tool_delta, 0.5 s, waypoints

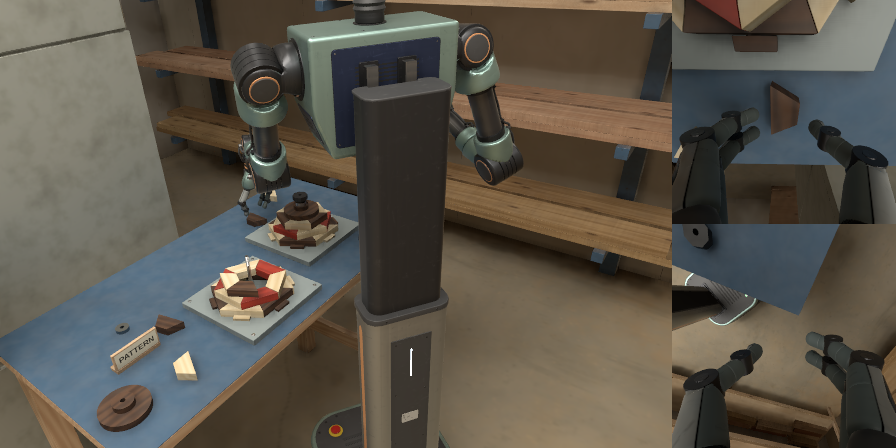R 245 701 1521, 0 100 0, 21 0 98, 48, tips 0 -33 146, 12 32 147, -12 32 147. L -320 818 1555, -13 99 11, -63 0 -77, 54, tips 0 36 146, 12 -35 147, -12 -35 147. Base. Camera 883, -3 50 87, 100 6 0

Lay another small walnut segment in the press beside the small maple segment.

R500500500500499499499t500501500i500500500m500500500 L507502538500500500491t500494500i500505500m500506500 B500500500
